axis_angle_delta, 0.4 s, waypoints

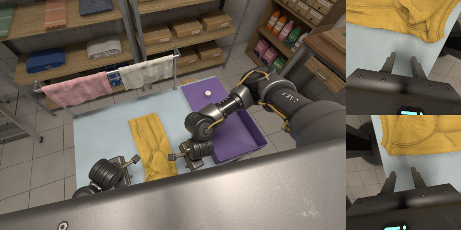R 277 -105 70, 6 16 -99, 96 25 10, 42. L 284 150 72, 20 -10 -97, -97 -16 -19, 42. Base. Head -12 60. Camera 115 -14 788, 49 -10 -87, -21 -98 0

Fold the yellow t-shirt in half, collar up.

right position: -0.3 -0.3 -0.4; rotation: 0.23 0.07 -0.97 7.3
left position: -4.2 -1.6 -0.8; rotation: -0.80 0.60 -0.01 3.6
base: 0.0 0.0 0.0
head: -0.1 -0.1
